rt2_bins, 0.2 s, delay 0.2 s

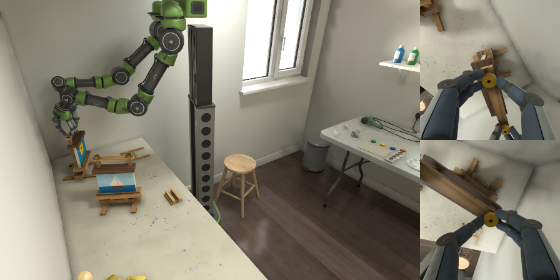R 659 -60 302, 0 1 -100, 61 -79 0, 19, tips 0 -18 146, 12 17 147, -12 18 147. L 672 87 301, 0 0 -100, 91 -42 0, 19, tips 0 19 146, 12 -17 147, -12 -17 147. Base. Camera 284 1533 955, -26 -84 -47, -96 28 1

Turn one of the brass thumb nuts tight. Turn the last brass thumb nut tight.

0 129 130 129 128 128 47 253 128 130 127 128 126 127 128 126 127 128 126 128 128 128 44 253 128 125 127 128 130 127 128 130 127 128 128 128
